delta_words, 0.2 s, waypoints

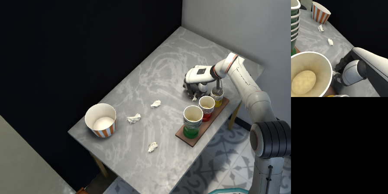R 160 1129 780, -1 100 0, -90 -1 44, 4, tips 21 48 178, 35 72 178, 10 76 178, -14 57 94, -30 56 85. Base. Camera 1152, -6 82 57, 100 7 0

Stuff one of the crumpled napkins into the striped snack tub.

R left 6 up 1 near 2 tipaway 0 close 4t500504499i499498499m499494500r500500500l500500500 B500500500
